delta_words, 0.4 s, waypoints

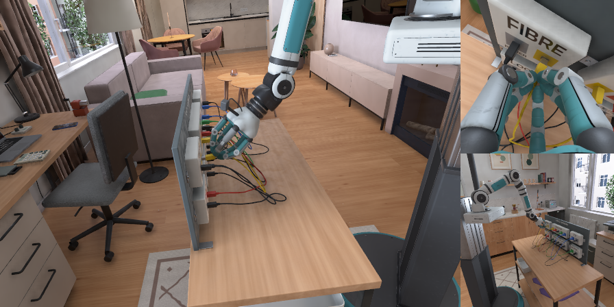R -70 382 705, -72 66 -19, 15 42 90, 10, tips 0 -13 145, 11 -4 145, 7 10 145, -7 12 145, -13 -5 145. Base. Camera 1410, -4 48 87, 100 9 0

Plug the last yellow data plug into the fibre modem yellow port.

R left 4 close 3t500500499i498501499m499498499r501498499l502502499 B500500500
